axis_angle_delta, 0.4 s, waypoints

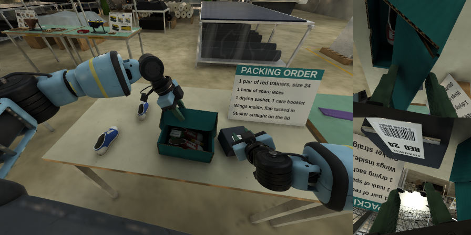R 533 -176 142, 88 5 -47, -29 84 -45, 36. L 548 60 198, 7 -47 -88, 100 -1 8, 40. Base. Camera 180 15 543, 70 13 -71, 18 -98 0

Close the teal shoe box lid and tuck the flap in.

right position: 0.0 0.0 0.0; rotation: 0.89 -0.30 -0.33 0.1
left position: -1.7 0.0 -1.6; rotation: 0.01 -1.00 0.01 10.9; gripper: 3.9
base: 0.0 0.0 0.0
